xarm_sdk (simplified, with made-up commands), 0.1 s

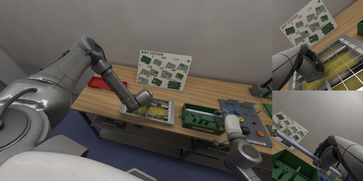R 603 -268 172, 66 12 -74, 73 13 67, 11, tips 16 37 134, 25 64 135, 7 64 135, -11 46 61. L 583 137 84, -1 -2 -100, -99 -16 2, 24, tips 15 -28 134, 26 -69 135, 6 -69 135, -11 -46 60. Base. Head 24 49. Camera 126 32 762, 60 26 -75, 40 -92 0
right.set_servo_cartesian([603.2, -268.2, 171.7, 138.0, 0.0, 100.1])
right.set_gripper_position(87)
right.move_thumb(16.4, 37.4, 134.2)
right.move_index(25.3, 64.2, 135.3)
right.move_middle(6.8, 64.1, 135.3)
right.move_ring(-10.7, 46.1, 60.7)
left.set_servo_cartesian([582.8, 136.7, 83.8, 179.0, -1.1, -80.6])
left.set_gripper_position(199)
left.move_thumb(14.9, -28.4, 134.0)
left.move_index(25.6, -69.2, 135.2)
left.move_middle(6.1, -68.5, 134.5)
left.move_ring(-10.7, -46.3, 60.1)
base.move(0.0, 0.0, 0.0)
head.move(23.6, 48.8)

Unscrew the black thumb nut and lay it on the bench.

right.set_servo_cartesian([603.9, -269.2, 171.2, 138.1, -0.1, 100.1])
right.set_gripper_position(0)
right.move_thumb(11.4, 49.3, 130.2)
right.move_index(24.9, 58.7, 133.3)
right.move_middle(6.8, 58.7, 132.3)
right.move_ring(-10.6, 45.6, 60.5)
left.set_servo_cartesian([581.8, 134.3, 83.8, 179.5, 0.0, -56.0])
left.set_gripper_position(77)
left.move_thumb(16.7, -45.6, 129.3)
left.move_index(24.5, -62.0, 133.1)
left.move_middle(6.7, -62.5, 132.4)
left.move_ring(-10.7, -46.1, 60.2)
